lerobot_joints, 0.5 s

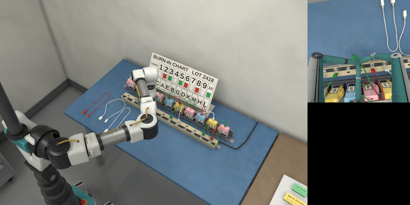R joints 91 38 -92 87 95 -91 -3, 634 -210 868, -14 2 -99, 61 79 -7, 0, tips 0 -3 164, 7 3 167, -7 3 168. Torso joints 317. Base. Camera -272 -955 2300, 52 40 -75, 57 -82 -4
{"j1.pos": 91.1, "j2.pos": 37.9, "j3.pos": -92.0, "j4.pos": 86.5, "j5.pos": 94.7, "j6.pos": -90.7, "j7.pos": -3.4, "grip.pos": 0, "thumb_x.pos": 0.0, "thumb_y.pos": -3.1, "thumb_z.pos": 164.5, "index_x.pos": 7.0, "index_y.pos": 2.9, "index_z.pos": 167.4, "middle_x.pos": -6.7, "middle_y.pos": 2.6, "middle_z.pos": 167.6, "t1.pos": 316.6, "forward.pos": 0.0, "left.pos": 0.0, "turn_left.pos": 0.0}

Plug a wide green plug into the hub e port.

{"j1.pos": 88.3, "j2.pos": 44.0, "j3.pos": -86.6, "j4.pos": 87.2, "j5.pos": 95.9, "j6.pos": -79.3, "j7.pos": -25.9, "grip.pos": 0, "thumb_x.pos": 0.0, "thumb_y.pos": 0.9, "thumb_z.pos": 162.4, "index_x.pos": -2.7, "index_y.pos": -1.2, "index_z.pos": 161.7, "middle_x.pos": 4.4, "middle_y.pos": -2.3, "middle_z.pos": 161.2, "t1.pos": 317.0, "forward.pos": 0.0, "left.pos": 0.0, "turn_left.pos": 0.0}
